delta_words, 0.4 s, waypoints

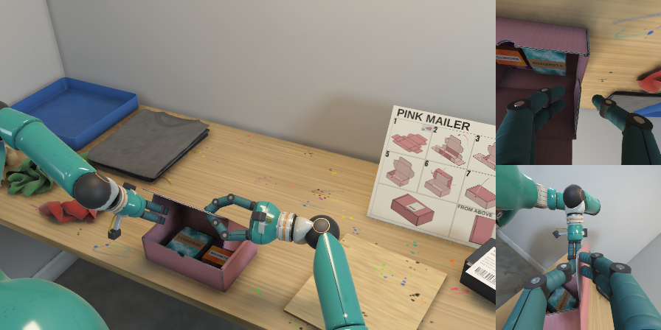R -106 742 888, -96 -1 29, 22 -67 71, 0, tips 0 -6 144, 12 7 146, -12 9 146. L -267 819 996, 29 74 60, -90 -1 44, 40, tips 0 29 145, 12 -28 147, -12 -28 146. Base. Camera 954, -2 57 82, 100 4 0

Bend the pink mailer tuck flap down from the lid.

R right 0 tipaway 0 open 1t500524485i500478488m500481490 L left 18 up 21 near 18 tipaway 3 ccw 5 tipleft 6 open 1t500501500i500500500m500499500 B500500500
